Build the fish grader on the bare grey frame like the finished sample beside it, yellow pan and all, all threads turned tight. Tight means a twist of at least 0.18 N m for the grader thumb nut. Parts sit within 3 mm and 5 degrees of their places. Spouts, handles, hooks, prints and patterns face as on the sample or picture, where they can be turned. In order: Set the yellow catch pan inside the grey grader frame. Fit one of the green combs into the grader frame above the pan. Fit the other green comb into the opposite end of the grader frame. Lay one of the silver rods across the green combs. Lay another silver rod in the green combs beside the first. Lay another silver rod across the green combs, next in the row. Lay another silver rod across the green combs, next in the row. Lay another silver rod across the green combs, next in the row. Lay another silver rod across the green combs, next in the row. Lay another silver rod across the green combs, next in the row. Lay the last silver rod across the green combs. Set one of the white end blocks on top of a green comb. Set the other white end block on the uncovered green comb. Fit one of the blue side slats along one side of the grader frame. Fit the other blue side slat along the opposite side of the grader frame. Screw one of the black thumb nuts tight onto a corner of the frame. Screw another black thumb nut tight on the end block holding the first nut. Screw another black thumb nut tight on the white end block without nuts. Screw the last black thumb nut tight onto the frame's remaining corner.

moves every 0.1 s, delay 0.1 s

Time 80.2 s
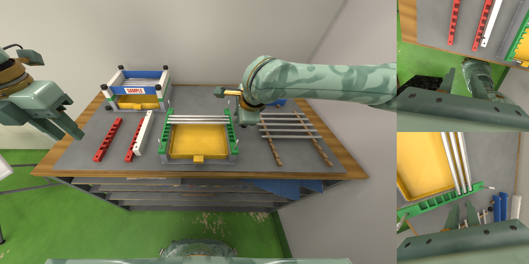C550 R539583336500592540500460592018e609532289 L424560299501600502600499501036e367520254 E500550

R552503498489500500503
R552503498489500500500
R552503497488500500500
R553503497489500499500
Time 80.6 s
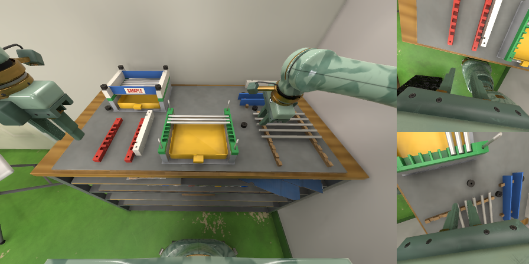C550 R561585336500597524500476597021e620534278 L424560299501600502600499501036e367520254 E500550

R552503497489500499500
R551503497489500500500
R546504497490501500500
R538506498492501500500
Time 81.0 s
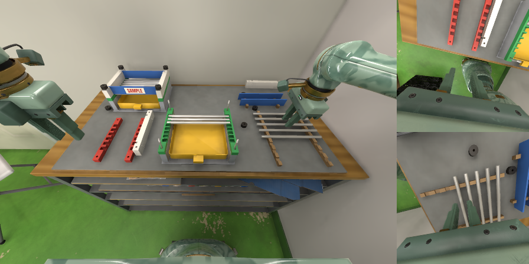C550 R584586335499600507500493600021e625535271 L424560299501600502600499501036e367520254 E500550

R525509499495500499500
R512513499498500499500
R504511499
R501505499500500500500
